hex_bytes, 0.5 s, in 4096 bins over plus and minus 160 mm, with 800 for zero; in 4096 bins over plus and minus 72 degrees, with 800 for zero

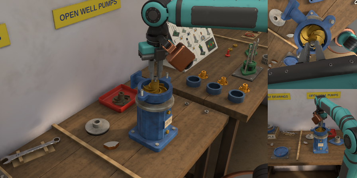R 71 465 843, 0 100 0, 96 0 26, 16. Camera 1480, 0 53 85, 100 1 0

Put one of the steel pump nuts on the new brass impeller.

7FE8058167FB802D21FF9
